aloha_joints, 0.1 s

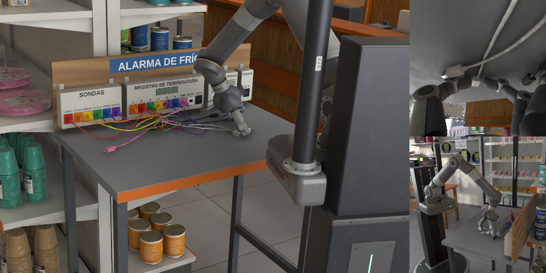R joints -15 44 14 97 -63 73 36, 585 112 8, 2 -50 -87, 100 -3 4, 22, tips 0 -24 158, 30 126 155, 0 21 160, -30 125 157. Torso joints 728. Camera -1175 636 687, 91 -20 -36, -20 -98 4
[-0.269, 0.759, 0.240, 1.691, -1.094, 1.278, 0.634, 0.14, 0.000, -0.024, 0.158, 0.030, 0.126, 0.155, 0.000, 0.021, 0.160, -0.030, 0.125, 0.157, 0.728]

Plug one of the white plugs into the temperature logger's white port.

[-0.274, 0.773, 0.239, 1.674, -1.093, 1.288, 0.624, 0.14, 0.000, -0.024, 0.158, 0.030, 0.125, 0.157, 0.000, 0.022, 0.160, -0.030, 0.125, 0.157, 0.727]
